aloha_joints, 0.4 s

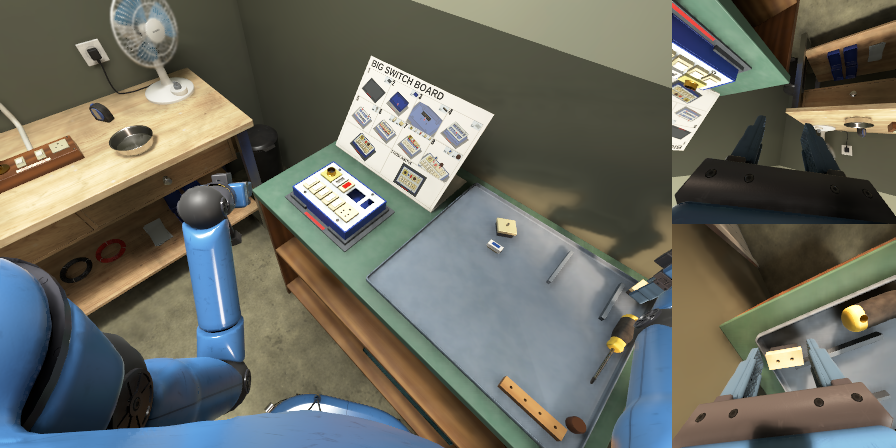R joints 42 55 41 0 -95 -83, 552 -644 37, 0 0 -100, -65 76 0, 62. L joints 17 6 133 0 -87 0, 542 358 167, 75 23 -62, -30 95 0, 50. Torso joints 585. Base. Camera 103 15 702, 58 13 -80, 21 -98 0
[0.298, 0.099, 2.325, -0.004, -1.526, 0.005, 0.54, 0.739, 0.954, 0.708, 0.004, -1.659, -1.450, 0.66, 0.585, 0.000, 0.000, 0.000]

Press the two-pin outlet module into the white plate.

[0.298, 0.099, 2.325, -0.004, -1.526, 0.006, 0.54, 0.737, 0.962, 0.686, -0.002, -1.651, -1.449, 0.23, 0.585, 0.000, 0.000, 0.000]
